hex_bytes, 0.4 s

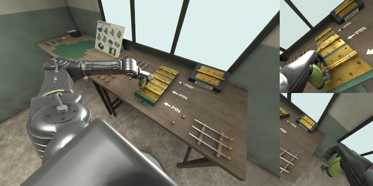R 477 201 32, 0 100 0, 60 0 80, 22, tips 15 28 124, 23 65 125, 6 65 125, -10 40 66, -21 39 59. L 33 441 431, 4 100 -2, -58 1 -81, 5, tips 17 -32 107, 18 -60 109, 6 -45 63, -10 -43 56, -22 -41 51. Base. Head 37 50. Camera 1319, 0 77 64, 100 0 0

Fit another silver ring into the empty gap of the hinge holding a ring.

800800800800800800C538008008008008008008008008008008008008008008007F380C873800800800FFF7F48718457E578E848800800800800800800800800800800800800800800
